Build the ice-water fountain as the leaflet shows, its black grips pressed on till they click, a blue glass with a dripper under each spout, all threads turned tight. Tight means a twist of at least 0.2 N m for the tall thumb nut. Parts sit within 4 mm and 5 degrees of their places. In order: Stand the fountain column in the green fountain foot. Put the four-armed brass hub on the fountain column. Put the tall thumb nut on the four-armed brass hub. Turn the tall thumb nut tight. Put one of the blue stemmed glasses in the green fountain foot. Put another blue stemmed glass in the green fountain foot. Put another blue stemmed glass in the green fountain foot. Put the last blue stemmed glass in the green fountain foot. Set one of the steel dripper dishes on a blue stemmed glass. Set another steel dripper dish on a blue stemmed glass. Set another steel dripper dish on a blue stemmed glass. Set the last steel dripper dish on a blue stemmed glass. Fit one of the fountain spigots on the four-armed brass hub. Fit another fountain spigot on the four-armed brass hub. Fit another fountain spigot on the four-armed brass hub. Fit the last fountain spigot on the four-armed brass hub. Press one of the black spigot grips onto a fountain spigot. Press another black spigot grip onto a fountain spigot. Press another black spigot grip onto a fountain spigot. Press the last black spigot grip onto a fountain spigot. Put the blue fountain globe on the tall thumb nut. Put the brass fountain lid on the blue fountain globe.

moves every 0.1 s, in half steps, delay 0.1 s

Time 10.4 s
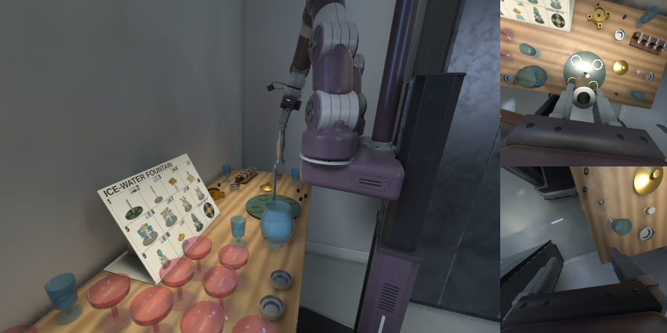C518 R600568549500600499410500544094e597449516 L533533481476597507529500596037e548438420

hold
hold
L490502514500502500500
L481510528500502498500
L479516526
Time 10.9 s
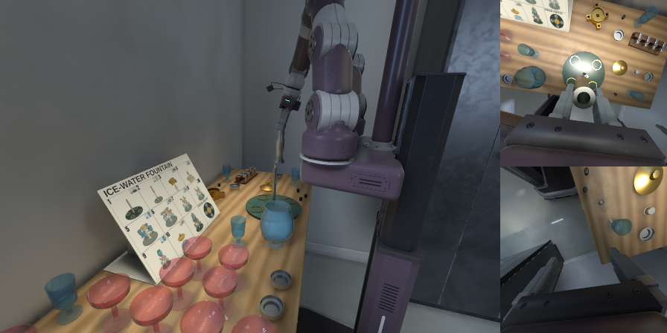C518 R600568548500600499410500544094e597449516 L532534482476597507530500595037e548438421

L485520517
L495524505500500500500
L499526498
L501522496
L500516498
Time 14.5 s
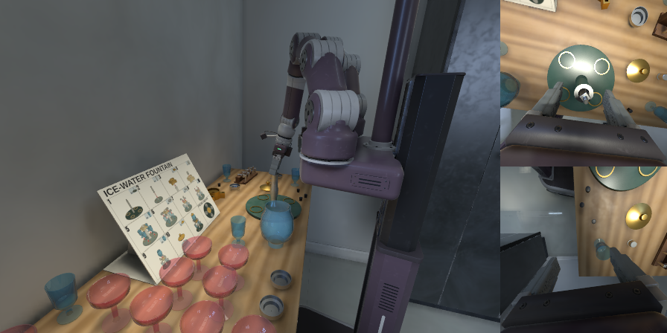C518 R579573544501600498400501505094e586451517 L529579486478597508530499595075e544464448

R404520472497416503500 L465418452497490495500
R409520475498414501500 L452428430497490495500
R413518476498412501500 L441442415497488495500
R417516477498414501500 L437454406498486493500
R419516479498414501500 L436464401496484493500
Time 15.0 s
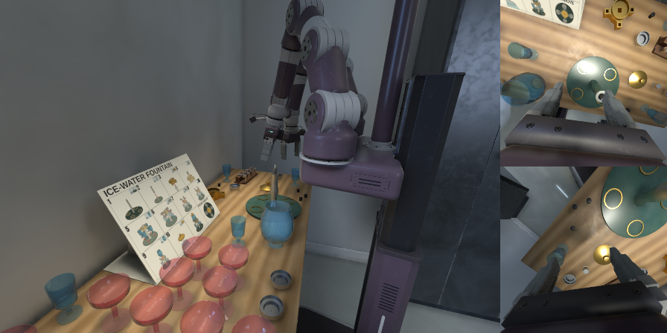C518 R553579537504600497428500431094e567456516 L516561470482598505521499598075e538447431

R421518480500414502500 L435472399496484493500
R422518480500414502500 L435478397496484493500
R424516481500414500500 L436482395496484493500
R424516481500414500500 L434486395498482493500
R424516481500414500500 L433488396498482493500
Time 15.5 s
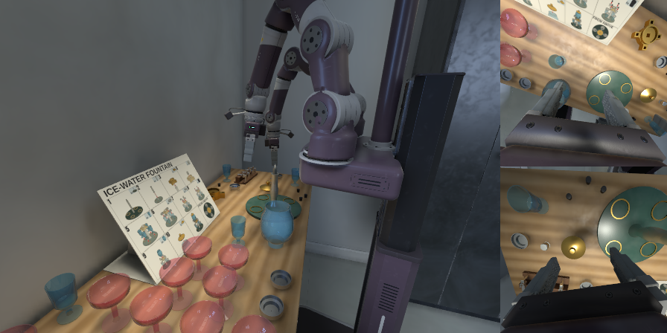C518 R531584532507600500501500400094e551463512 L499554443490599502507499600075e529439413

R424516481500414500500 L433490396498482493500
R424518483500414500500 L431494398497480495500
R422518482502414499500 L431496398497480497500
R422518482504414499500 L429498399496480499500
R420518482504414499500 L426500401498480500500
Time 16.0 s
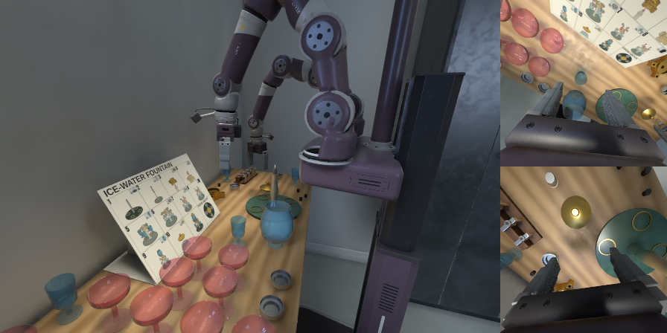C518 R510589527507600506574499433094e538471505 L480553416496600501489499599075e520438400

R416518483504414499500 L424502402498480501500
R414520482506414500500 L423504404495482503500
R410522481508416502500 L420506408496482507500
R405524482507416504500 L418510409496480509500
R402526479509416504500 L415512410493480511500
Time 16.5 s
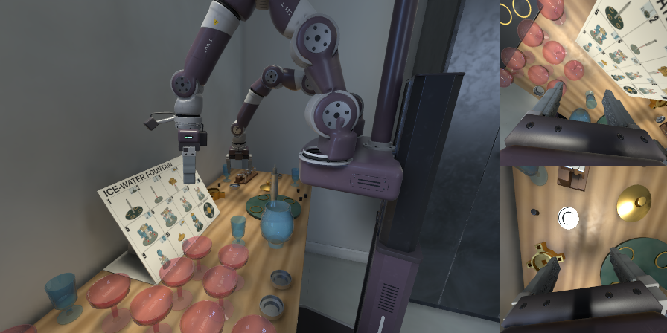C518 R485595522499599515600499508094e527482497 L458554390494600499471499596075e508443389

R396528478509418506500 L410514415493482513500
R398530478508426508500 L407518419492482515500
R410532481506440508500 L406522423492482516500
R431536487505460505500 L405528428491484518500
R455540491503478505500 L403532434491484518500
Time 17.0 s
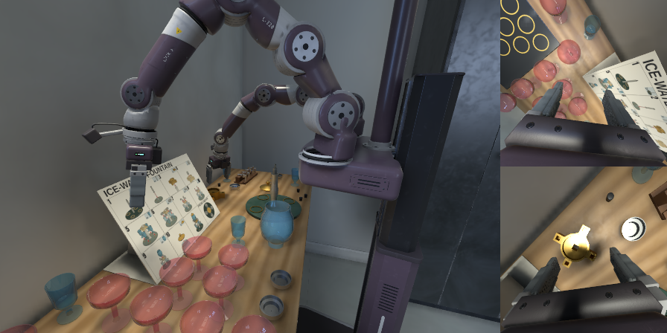C518 R459603516485597517573499568094e519500491 L433560368484598492455500590075e494453380

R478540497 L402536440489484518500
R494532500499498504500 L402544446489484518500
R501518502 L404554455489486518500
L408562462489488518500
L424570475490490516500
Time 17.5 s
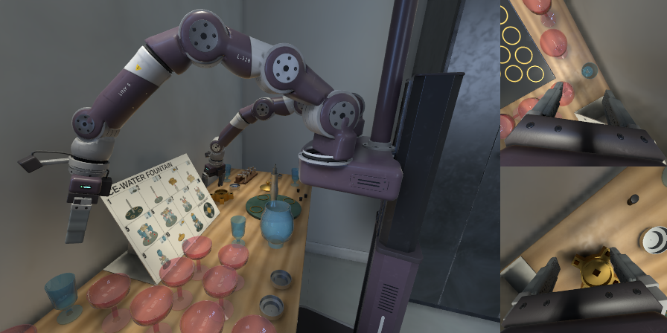C518 R454612515483597516568500573094e517513490 L406573353473594481444500583075e479475374

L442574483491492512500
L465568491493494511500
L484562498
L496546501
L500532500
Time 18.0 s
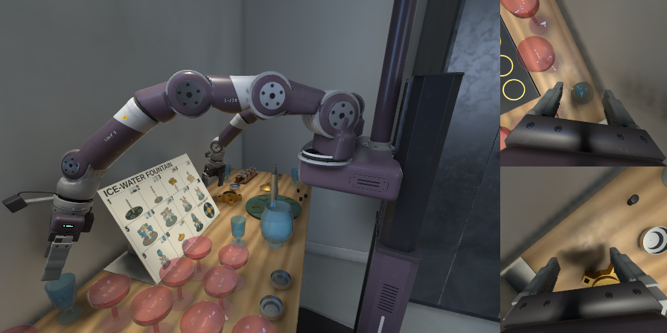C518 R454612515482597516568500573094e518513490 L394593350467591475439500579075e471500374

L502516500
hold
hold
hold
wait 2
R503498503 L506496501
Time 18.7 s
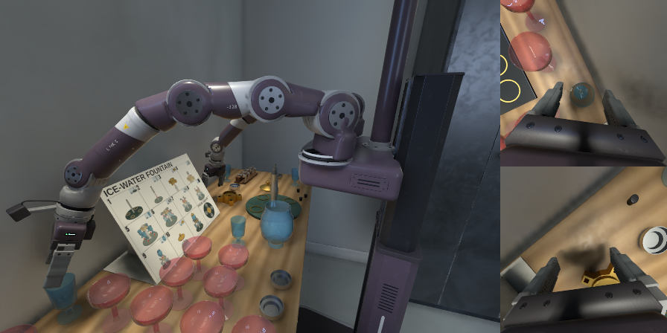C518 R454612515482597516569500573094e518513490 L394596350466591475439500579075e470504374

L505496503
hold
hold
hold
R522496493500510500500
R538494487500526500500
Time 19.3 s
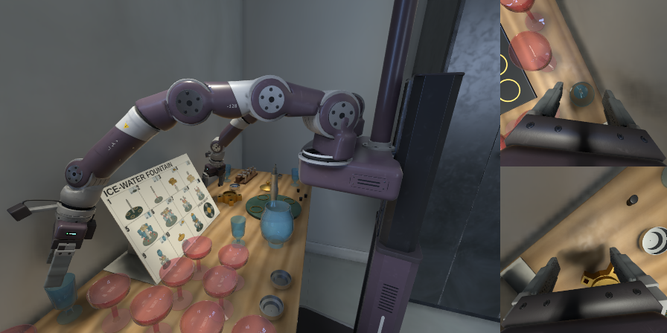C518 R454612515482597516569500573094e518513491 L394596350466591475439500579075e470504374

R543494486500548500500
R540496488500570500500
R535496490500580498500
R535496492500580498500
R535496490500580498500
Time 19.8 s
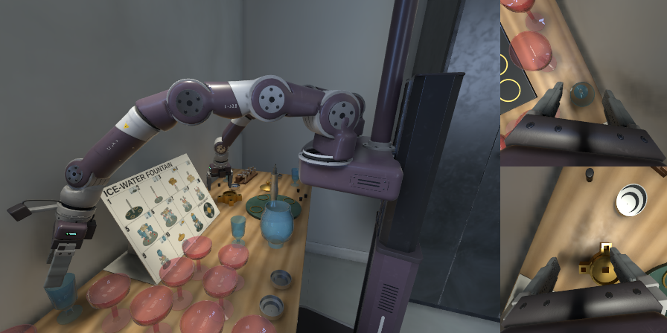C518 R464611512492597523595501530094e517507487 L394596350466591475439500579075e470504374

R536496488500580498500
R536496487500580498500
R539496485500576500500
R541496486500552500500
R536496488500526500500
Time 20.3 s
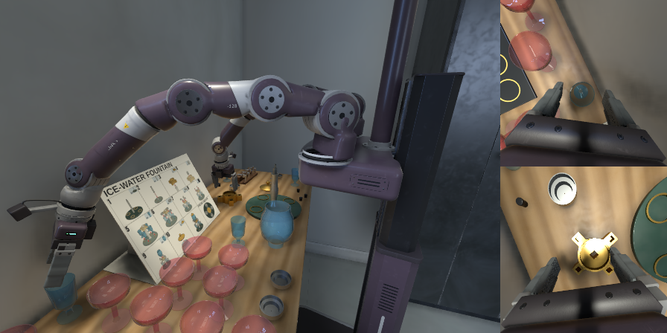C518 R473610509510597522590501456094e517507485 L394596350466591475439500579075e470504374

R522498493
R509498498
R504498499
hold
R502500500
R498516500499500498500
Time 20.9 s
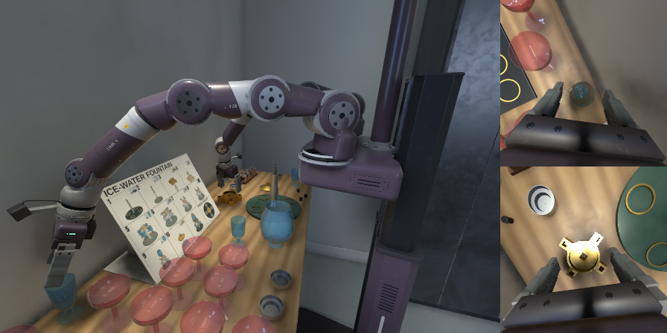C518 R478610507512597521584501446094e517504485 L394596350466591475439500579075e470504374

R496532499
R498538500
R502534499
R502518499
R502504500
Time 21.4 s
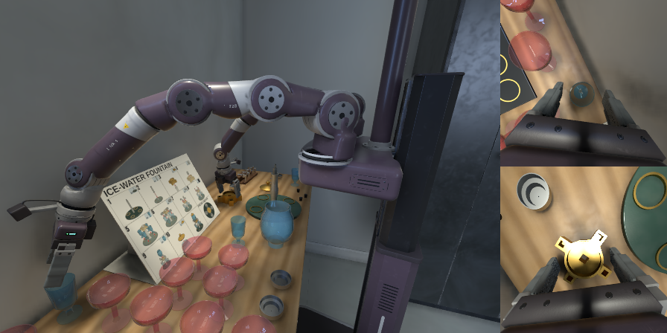C518 R477618506514597520584499446094e517513485 L394596350466591475439500579075e470504374

hold
hold
R502498500500500500460
R502498500500500500460
R504498501500500500460
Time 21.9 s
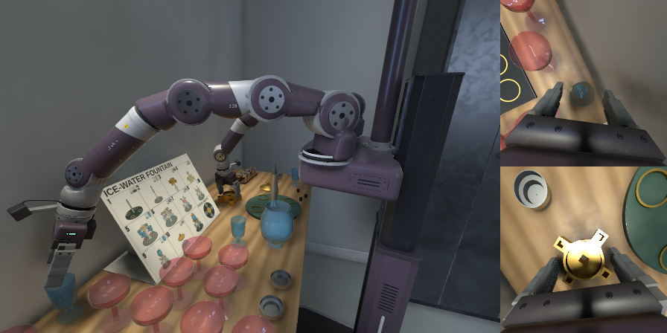C518 R477619506514597520584499446079e517514485 L394596350466591475439500579075e470504374

R504498501500500500460
R504500501500500500490
R506482501500500500490
R506460500500500500490
R513438491500498500500
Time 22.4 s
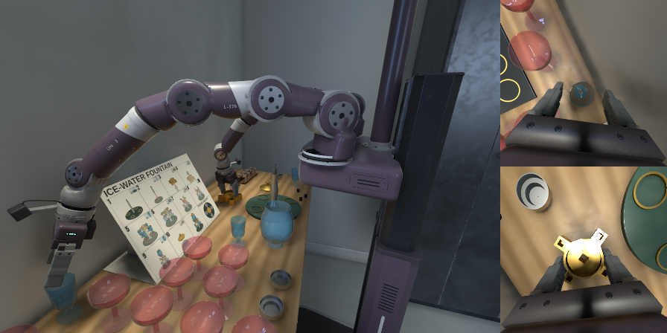C518 R477616506514597520584499446070e517512485 L394596350467591475439500579075e470504374

R523424481500494500500
R534412473500492498500
R541406467499492498500
R547406462499490498500
R554408458499488498500
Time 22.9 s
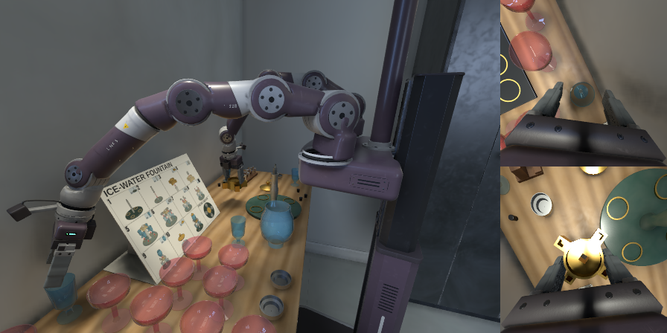C518 R485595500512597521588500452070e520488481 L394596350467591475439500579075e470504374

R559412453499486498500
R564416450499486498500
R567420449499486498500
R570424450499488496500
R568430453501490496500 L504496501
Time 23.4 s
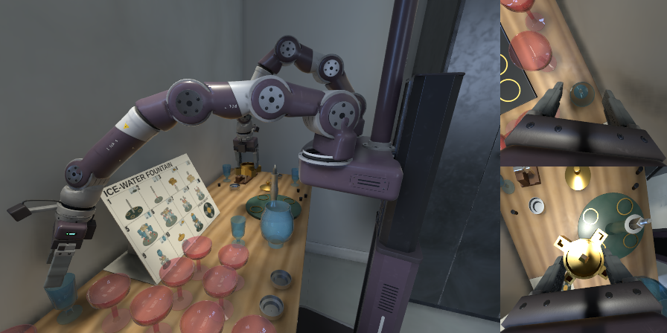C518 R501572486510597522593499464070e534462472 L394596350467591475439500579075e470504374

R567438457500490498500
R562450468499492498500
R556462481499496498500
R546480499
R534496511
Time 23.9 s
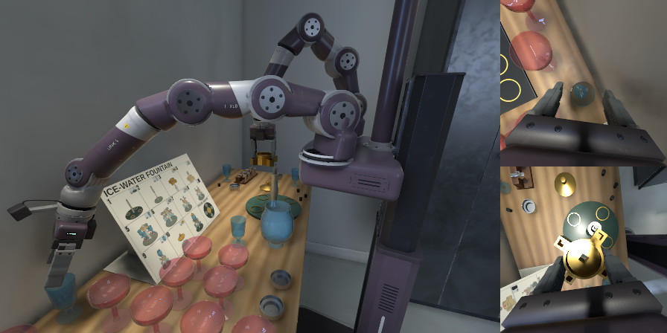C518 R517559477509597522595498470070e550447466 L394596350467591475439500579075e470504374

R518500511
R507498504
hold
hold
R517500513
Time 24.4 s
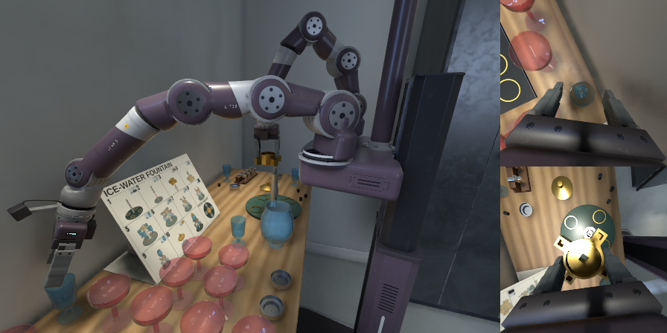C518 R520560479510597522595497470070e552446467 L394596350466591475439500579075e470504374

R530502526501498502500
R535504532501498504500
R538506530
R531512524
R521518516502500500500
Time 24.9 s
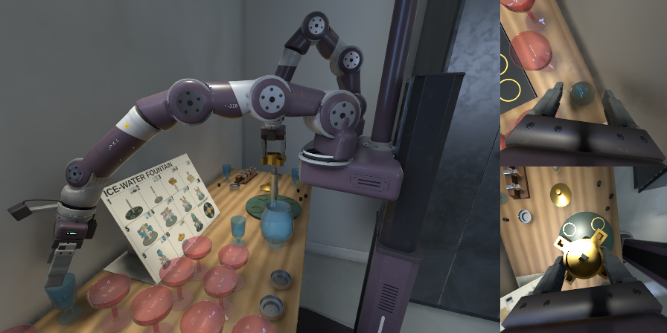C518 R527562486508597522596499471069e556445470 L394595350466591475439500579075e470504374

R510522509
R505524503
R504520501
R502514499
R504508499
